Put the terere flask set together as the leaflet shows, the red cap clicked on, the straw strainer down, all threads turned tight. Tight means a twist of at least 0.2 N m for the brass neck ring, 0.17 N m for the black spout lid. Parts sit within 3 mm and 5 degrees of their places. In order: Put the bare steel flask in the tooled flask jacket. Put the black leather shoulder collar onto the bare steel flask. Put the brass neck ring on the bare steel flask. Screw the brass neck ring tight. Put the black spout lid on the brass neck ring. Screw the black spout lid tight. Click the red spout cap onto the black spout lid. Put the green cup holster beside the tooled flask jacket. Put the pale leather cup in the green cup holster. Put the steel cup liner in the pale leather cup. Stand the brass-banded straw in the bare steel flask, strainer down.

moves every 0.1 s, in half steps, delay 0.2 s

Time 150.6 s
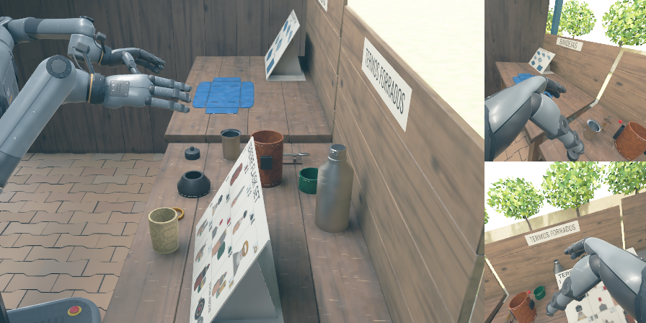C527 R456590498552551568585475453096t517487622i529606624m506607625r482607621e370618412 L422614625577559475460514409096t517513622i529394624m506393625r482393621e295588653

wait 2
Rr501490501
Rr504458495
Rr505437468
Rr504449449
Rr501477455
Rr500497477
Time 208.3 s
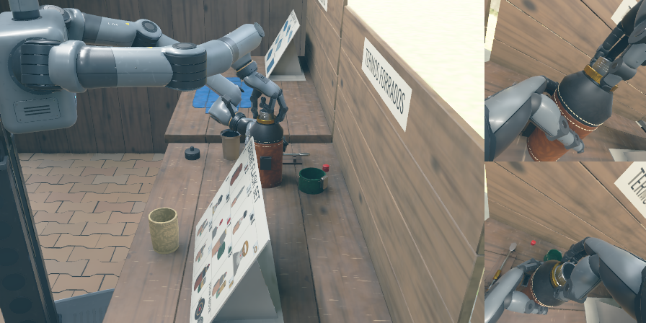C527 R515635579499600501591501459050t515512623i526577624m506579624r486543557e467574500 L515659581520536409402500478096t517512622i529394624m506399625r483402622e417589639

R496512498500596502500t504526496i499488498m500487497 Li501516504r498504501
R496512500498560502500t501509499i500496499m500495499 Li501516504r498503500
R496512502500524502500t499500500i500501500m500501500 Li501517504r498503500
Rt499499500i500501500 Li501517504r498503500
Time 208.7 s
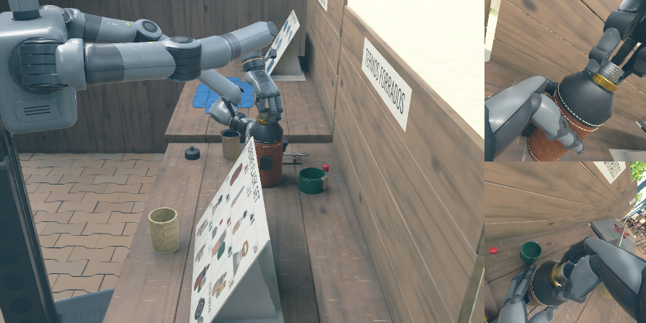C527 R515635578500600501542501409051t517511623i526578624m506579624r486543557e463575521 L515659581520536409402500478096t517512622i529394623m506400625r483403622e417589639

R498510500t500498500i500501500m500501500 Li501517504r498504500
Rt500498500i500501500m500502500 Li501516504r498503500
Rt500495500i500505500m500505500r500499501 Lt502467505i501516504m499512501r498504500
Rt501495500i501507500m500507500r500499505 Li501516504r498504501
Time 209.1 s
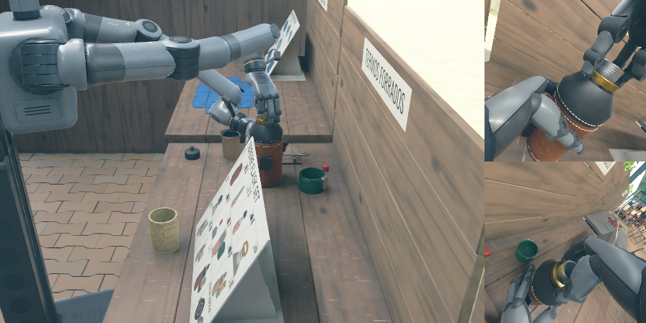C527 R515636578499600501537501407056t516509623i527580624m506582624r486543557e461576525 L515659581520536409402500478096t517512622i529395624m506400625r483403621e417589639

Rt501498500m500505500 Lt503467505i501516504r498504501
Rt501501500i500502500m500501500r500499505 Li501515504r498504501
R500498500500492500500r500499505 Li501515504r498503500
R500492500500456500500r500499504e519502452 Li501515504r498502500
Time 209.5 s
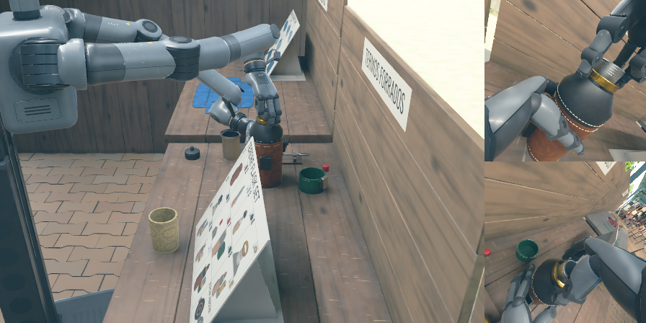C527 R515636578499600501538502407066t517505623i527587624m506588624r487542561e461576525 L515659581520536409402500478096t517513622i529395624m506401625r483404622e417589639

R500486500500418498500r500499503 Li501514504r498503500
R500490498500402498500 Li501514504r498504500
R498496498500398500500t500501500 Li501514504r498504501
R498500502500398500500r500500501 Li501514504r498504501
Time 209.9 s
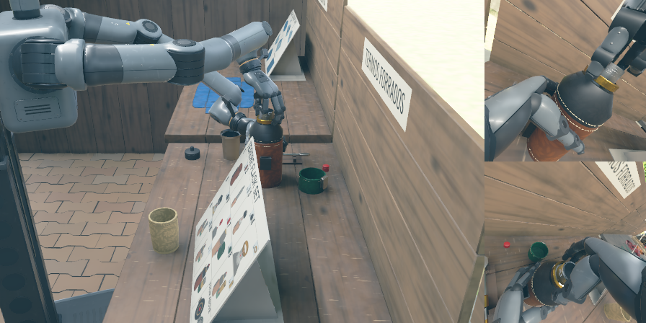C527 R515635579499600501572501430064t517506623i527587624m506587624r487541566e465576515 L515659581520536409402500478096t517513622i529396624m506400626r483403622e417589639

R498500502500398500500 Li501514504r498504501
R498500502502398502500 Li501514504r498503500
R500498500502398502500 Li501514504r498503500
R500498500502398500500 Li501514504r498503500
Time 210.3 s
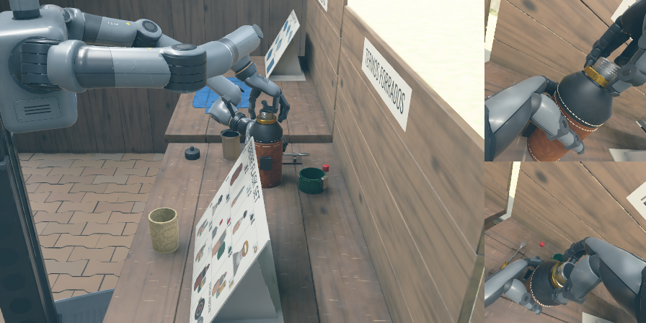C527 R514635579498600498600502509064t517507623i527587624m506587624r487540567e468573490 L515659581520537409402500478096t517512622i529396624m506400626r483403622e417589639

R500498502502404500500t500504500i500496500m500497500 Li501514504r498504501
R502498500504440500500t500506500i499494500m500495500 Li501514504r498504501
Rt500506500i499494500m500495500 Li501514504r498504501
Rt500500501i499495500m500495500 Li501514504r498503500
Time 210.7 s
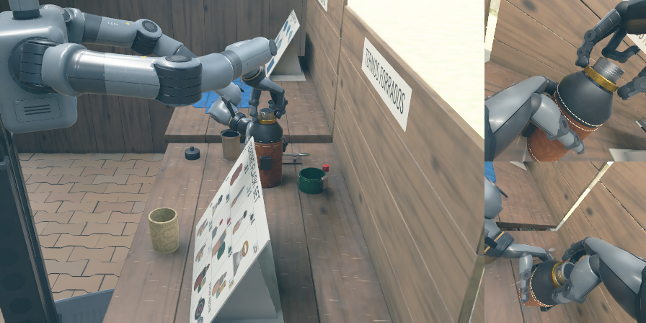C527 R514635579500600497576502565060t517509623i527585624m506585624r487540567e466575481 L515659581520537409402500478096t517513622i529395624m506400626r483403622e417589639

Rt500499500i499495500m500495500 L500500500500500500500i501514504r497503500
R502500502500500500500i500495500m500495500 Li501514504r497503500
R500500500i500500501m500499500 Li501514504r498504501
Rt500513500i500496500m500496499r500500498 Li501514504r498504501
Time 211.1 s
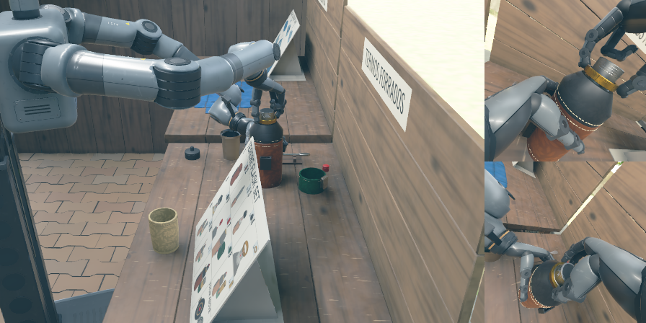C527 R514635579500600499574501568054t517508624i526578624m506580625r487540567e466576479 L515659581520536409402501478096t517513622i529395624m506400626r483403622e417589639

Rt501526497i499490498m500490497r500500497 Li501514504r498504501
Rt502534494i499484497m500485496 Li501514504r497503500
Rm500485496r500500497 Li501514504r497502500
Rt503534492i499482496m500482495r500500497 Li501514504r497503500
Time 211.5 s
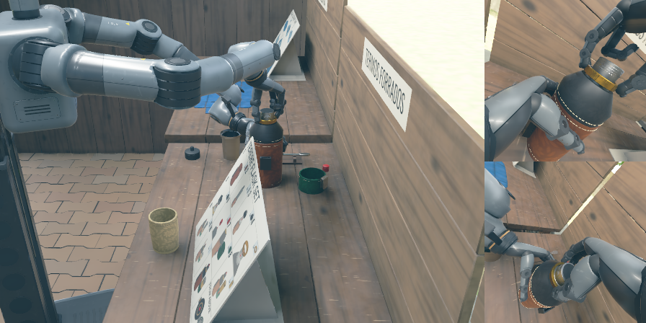C527 R514635579500600498573501568051t517511624i526577625m506579624r487540564e466576479 L515659581521537409402501478096t517513622i529396624m506400626r483403622e417589639

Rr500500497 Li502514504r497504501
Rr500500497 Li502514504r497504501
Li502514504r497503501
R500500500500508500500t503534493r500501497 Li502514504r497503500
R500506500500540502500 Li502514504r497502500
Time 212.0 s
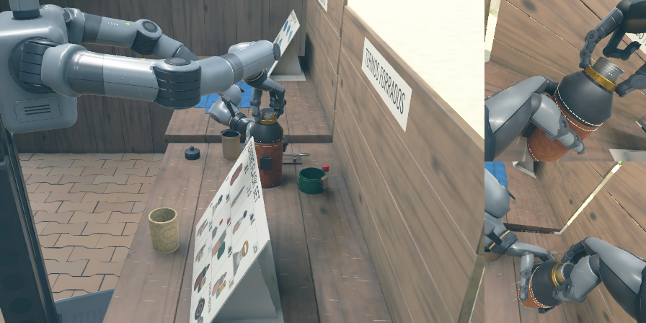C527 R514635579500600498573501568050t517511623i526577624m506579624r487541561e466576479 L515659581520536409402501478096t517513622i529396624m506400626r483403622e417589639

R500512500500576502500 Li502514504r497502500
R500512500498598500500i499483497r500501498 Li502514504r497503500
R500512498498604500500 Li502514504r497503501
R500512498498604502500 L500500500i502514504r497504501
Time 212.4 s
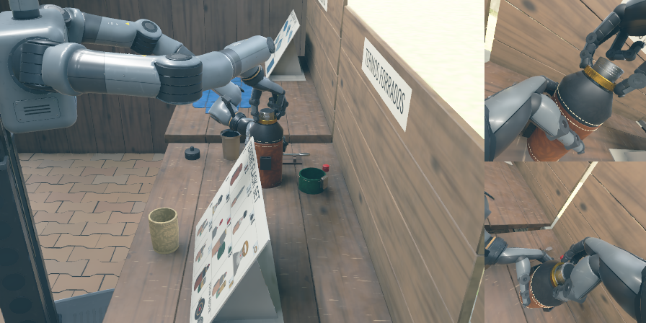C527 R514635579498600499590502544050t516511623i526577624m506579624r487541558e467574483 L515659581521537409402501478096t517512622i529396624m506400626r483403622e417589639

R500512498498604502500 Lt502467505i502514504r497504501
R498512498498604502500 Li502514504r497503500
R496510498498604502500 Li502514504r497503500
R496512498498604502500 Li502514504m499512500r497503500
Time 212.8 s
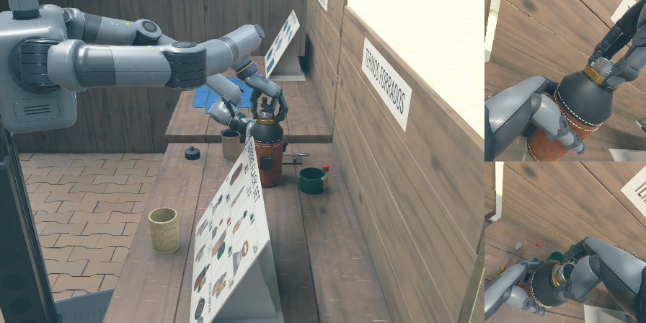C527 R515635579499600501595502469050t516511623i526577624m506579624r486542556e468573500 L515659581521537409402501478096t517512622i529396624m506400626r483403622e417589639

R496512500498598502500t504528495i499486498m500486497 Li502514504r497503501
R494512500498564502500t501511499i500495499m500494499 Li502514504r497504501
R494512502500526502500t500499500i500501500m500501500 Li502514504r497504501
Li502514504r497503500
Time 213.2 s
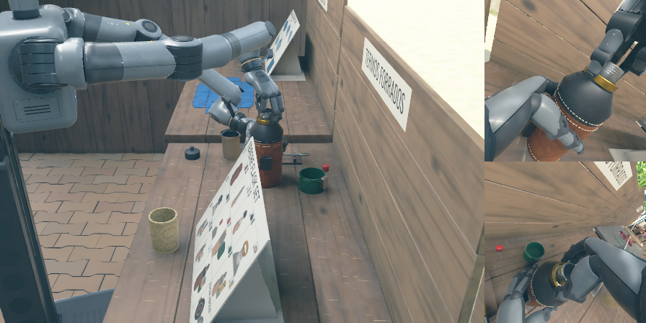C527 R516635578500600501548501412050t516511623i526577624m506579624r486542556e463574521 L515659581520536409402501478096t517512622i529395624m506400626r483403622e417589639

Rt500498500i500501500m500501500 Li502514504r497503500
Rt500498500i500501500m500501500 Li502513504r497503500
Rt500495500i500505500m500504500r500500501 Li502514504r497503501
Ri501508500m500508500r500499505 Li502514504r497504501
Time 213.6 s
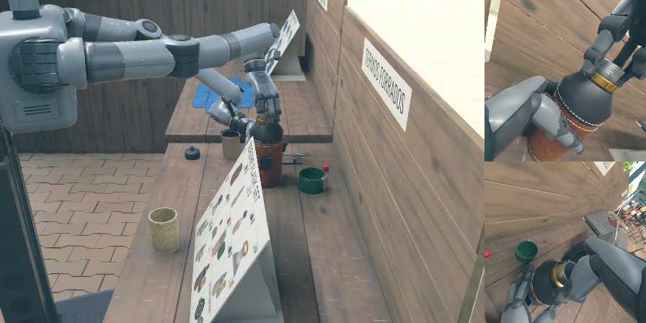C527 R515636578500600501537501407055t516509623i527580624m506582624r486542556e461575525 L515659581520537409402501478096t517512622i529396624m506400626r483403622e417589639

Rt501498500i501508500m500508500r500498507 Li502514504r497504501
Rt501501500i500503500m500503500r500498507 Li502513504r497503500
R500498500500494500500m500498500r500499505 Li502514504r497503500
R502492500500460500500i500498500r500500503 Li502513504r497503500
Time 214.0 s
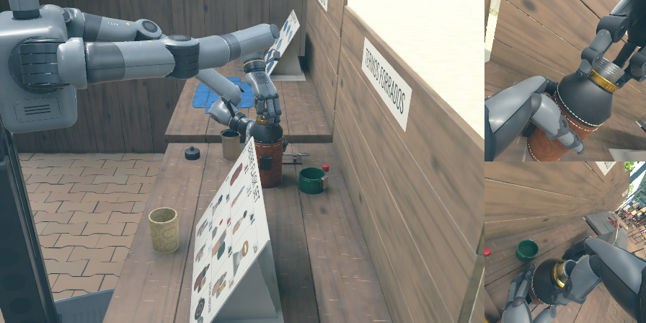C527 R515636578500600501538501407066t516505623i527587625m506589624r487541561e461575525 L515659581520536409402501478096t517512622i529395624m506400626r483403622e417589639

R502488500500422500500t500501500i500499500r500500502e532492415 Li502514504r497503501
R500490498500402500500e530494403 Li502513504r497504501
R500496498500398500500 Lt502466505i502514504r497503501
R500498502502398500500 Li502513504r497503500
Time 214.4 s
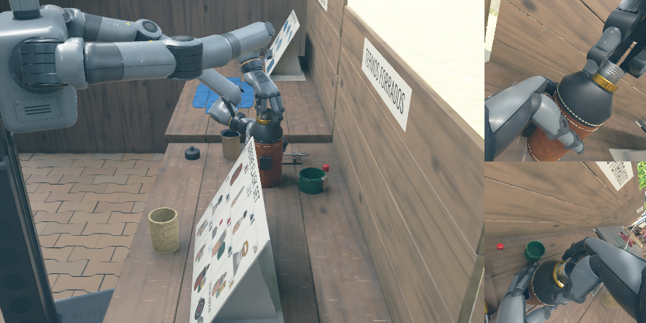C527 R515635579499600501563501423064t517506623i527587624m506587624r487540566e464574516 L515659581520536409402501478096t517512622i529395624m506400626r483403622e417589639

R496502502502398500500 Li502514504r497503500
R498500502502398500500 Li502513504r497503500
R498500500500398500500 Li502514504r497503501
R500500500502398500500 Li502513504r497504501
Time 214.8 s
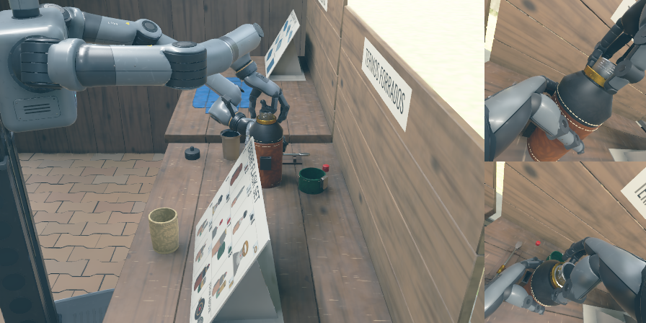C527 R515635579498600499599501489064t517506623i527587624m506587624r487540566e468572495 L515659581520536409402500478096t517512622i529395624m506400626r483403622e417589638

R500500500502402500500t500503500i500497500m500498500 Li502514504r497504501
R502498500504438500500t500506500i499494500m500495500 Li502513504r496503500
R504498500504476500500 Li503513504r496503500
Rt500501500i499495500m500495500 Lt503466505i503513504r496503500
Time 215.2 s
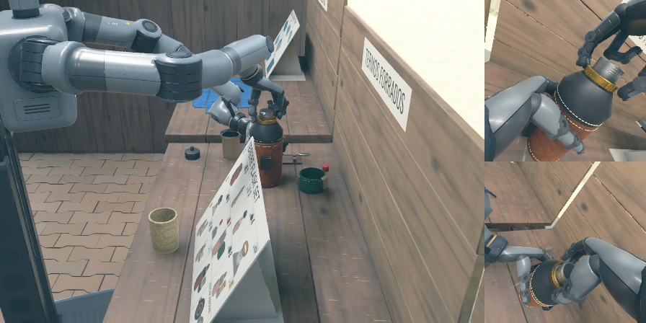C527 R514635579500600497576502564061t517508623i527585624m506586624r487540566e466575480 L515659581520537409402500478096t517512622i529396624m506400626r483403622e417589639

Rt500499500i500495500m500495500 Li503513504r497504501
R500500502500502502500i500495500m500495500 Li503514504r497504501
Ri500495500m500500501 Li503514504r497504501
R500500500t500507500i500499500m500499500 Li503513503r496503500
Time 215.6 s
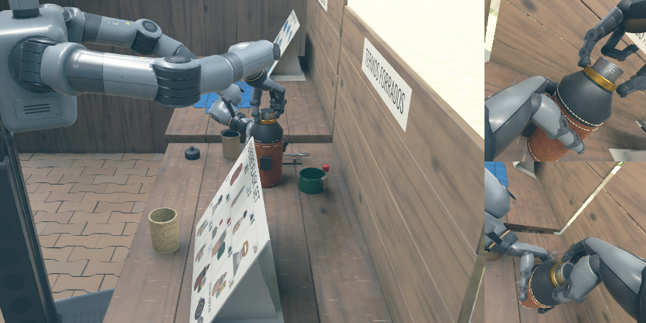C527 R514635579500600499573501568055t517509623i526579625m506581624r487540566e466575479 L515659581520536409402500478096t517512622i529395624m506400625r483403622e417589638

Rt501520498i500494499m500493498r500501498 Li503514504r496503500
Rt502532495i499487498m500486496r500500497 Li503513503r496503500
Rt503534494i499484497m500484496r500500497 Lt502467504i503513503r497505501
Rt503535493i499482497m500482496r500500497 Li503514503r497505501
Rm500482495r500500497 Li503512503m500514500r497505501
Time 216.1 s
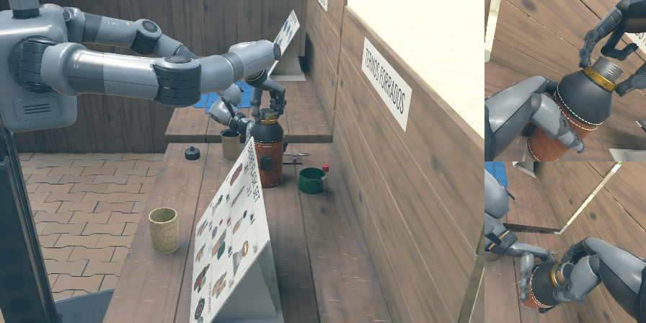C527 R514635579499600498574502568051t516511623i526577625m506579624r487540564e466576480 L515659581520537409402501478096t518511622i529396624m506399625r483402622e417589638

Rr500500497 Lt501468504i503512503r497505501
Rt504535492m500483495r500500497 Li503512503r497505501
R500502500500504500500 Li503513503r497505501
R500506500500538500500r500501497 Li503513503r496505501
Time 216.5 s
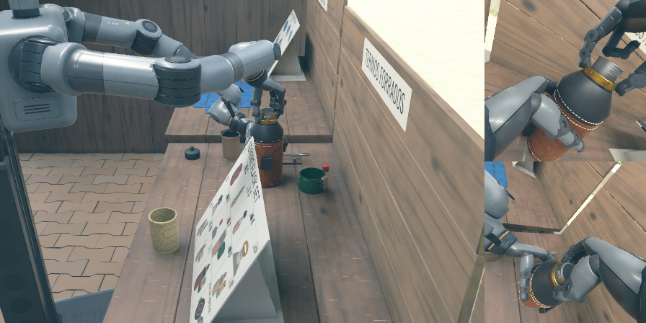C527 R514635579499600498574502568050t516511624i526577625m506579625r487540560e466576480 L515659581521537409402501478096t518511623i529396624m506399625r483402622e417589638

R500512500498578502500 Li503512503r496505501
R500512500498600502500 Li503512503r496505501
R500512498498604500500r500501499e507498572 Li503512503r496505501
R500512498498604500500e502510584 Li503512503r496505501
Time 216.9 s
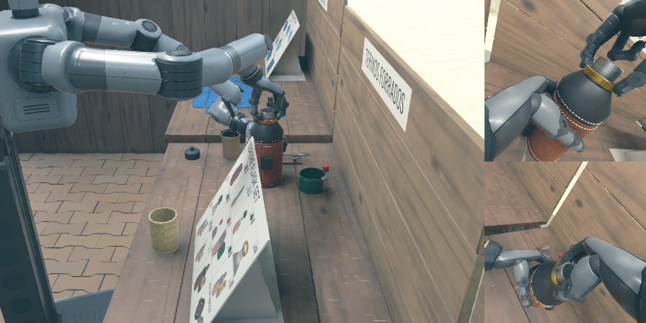C527 R514635579498600499593502536050t516511623i526577625m506579624r487541557e467573483 L515659581521537409402501478096t517510623i529397624m506399625r483402622e417589638

R500512498498606502500 Li503512503r496505501
R498512498498606502500 Li503513503r496505501
R498512498498604502500 Li503512503r496505501
R496512498498604502500 Li503512503r496505501
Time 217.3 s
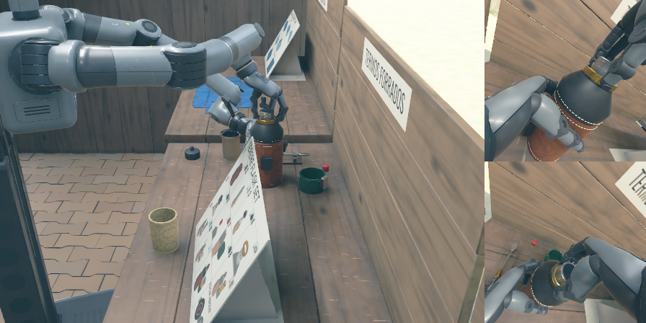C527 R515635578499600501592502460050t516511623i526577625m506579624r487542557e468573500 L515659581520537409402500478096t517510623i529396624m506399625r483402622e417589639

R496512500498598502500t504528495i499486497m500486497r500501500 Li503512503r496505501
R494512500498564502500t501511499i500494499m500494499r500501500 Li503512503r496505501
R494512500500526502500t500499500i500501500m500501500r500499500 Li503512503r496505501
Rt499499500r500499500 Li503512503r496505501
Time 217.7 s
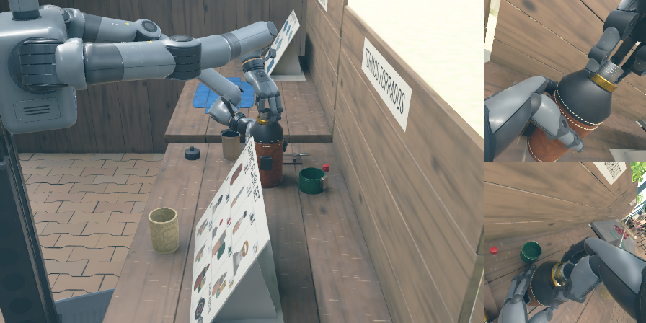C527 R515635578500600501543501410050t516511623i526577625m506579624r486543557e463575521 L515659581520537409402501478096t517510623i529396624m506399625r483402622e417589639

Rt499498500i500501500m500501500 Li503512503r496505501
Rt500498500i500501500m500502500 Li503512503r496505501
Rt500496500i500505500m500505500r500500501 Lt501468504i504512503r496505501
R500500502i501507500m500507500r500499505 Li504512503r496504501
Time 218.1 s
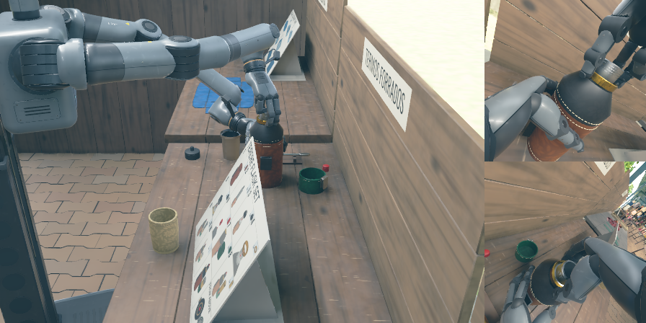C527 R515636578500600501538501407056t516509623i527581625m506581624r487542557e461576524 L515659581520537409402501478096t517510623i529396624m506399625r483402622e417589639

Rt501498500i501507500m500505500r500499505 Li504512503r496504501
Rt501500500i500503500m500501500r500499505 Li504512503r496504501
R500500500500496500500t501501500i500499500r500499505 Li504512503r496504501
R502494500500462500500r500499505 Li504512503r496504501
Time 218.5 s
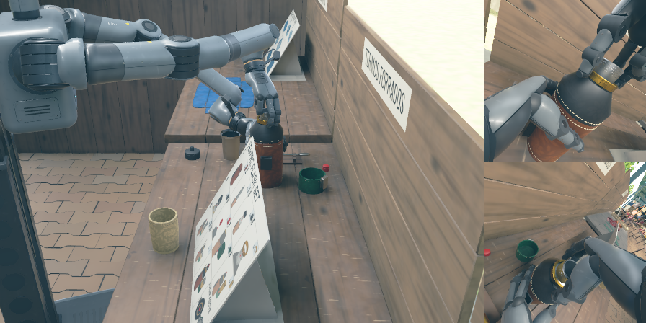C527 R515636578500600501538501407066t516506623i527588625m506587624r487541561e461576525 L515659581520537409402500478096t517510623i529396624m506399625r483402622e417589639

R502490500500422500500i500499500r500500503 Li504512503r496504501
R502492498500402500500e530490401 Lt501469504i504512503r496504501
R500496500500396500500 Li504512503r496504501
R500500502500396500500 Li504512503r496504501
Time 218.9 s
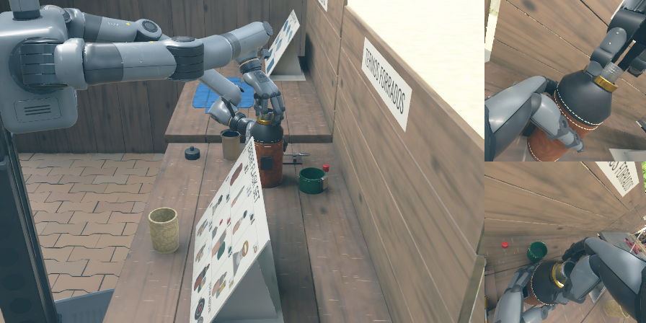C527 R515635578499600501570501429064t517506623i527587625m506587624r487540566e464574516 L515659581520537409402500478096t517510623i529396624m506399625r483401622e417589639

R498500502502398500500 Li504512503r496504500
R498500502502398500500 Li504512503r496504500
R500498502502398500500 Li504512503r496504501
R500500500502398500500 Li504512503r496505501
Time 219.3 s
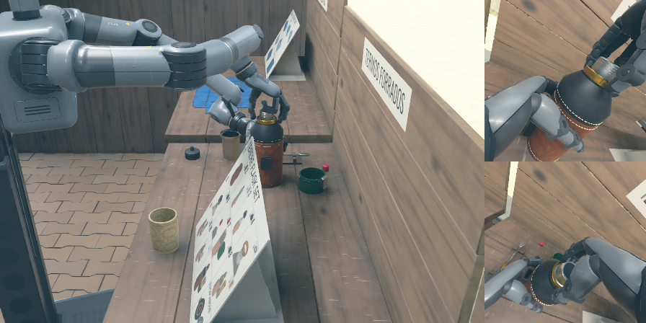C527 R514635579498600499600502498064t517507623i527587625m506587624r487540566e468572495 L515659581520537409402500478096t517510623i529396624m506399625r483402622e417589639

R500500500502402500500t500503500i500498500m500498500 Li504512503r496505501
R502498500502438500500t500506500i500495500m500495500 Li504512503r496504501
R504498502502478500500m500495500 Li504512503r496504501
Rt500505500i500495500m500495500 Li504512503r496504501
